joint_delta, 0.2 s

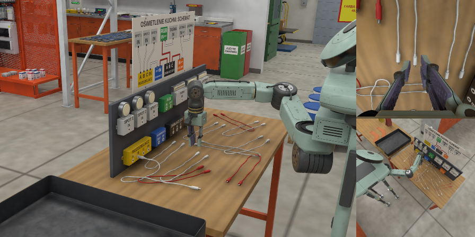R joints 67 108 -90 92 102 -92 119, 732 -208 69, -1 -12 -99, 100 -8 0, 22. Torso joints 576. Base. Camera 118 1287 729, 40 -86 -32, -90 -44 3

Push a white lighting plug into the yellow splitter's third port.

R499485488510484510510500 B500500500
